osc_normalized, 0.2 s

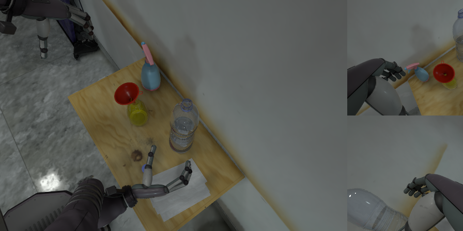R 683 -104 158, 87 50 0, 50 -87 0, 102, tips 15 -14 141, 21 102 141, 4 105 141, -12 107 136, -28 109 119. L 597 266 365, 0 0 -100, -100 0 0, 114, tips 15 24 137, 21 -109 141, 4 -109 141, -13 -110 136, -28 -111 118. Camera 562 -266 870, 27 34 -90, 82 -57 3

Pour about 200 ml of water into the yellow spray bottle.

[0.174, 0.096, -0.001, 0.000, 0.000, 0.000, -0.97, 0.001, -0.056, -0.010, 0.000, 0.025, -0.003, 0.000, 0.014, 0.000, 0.000, 0.000, 0.000, 0.003, 0.000, 0.000, 0.000, 0.000, 0.000, 0.000, 0.000, 0.000, -1.00, 0.000, 0.000, 0.000, 0.000, 0.000, 0.000, 0.000, 0.000, 0.000, 0.000, 0.000, 0.000, 0.000, 0.000, 0.000]
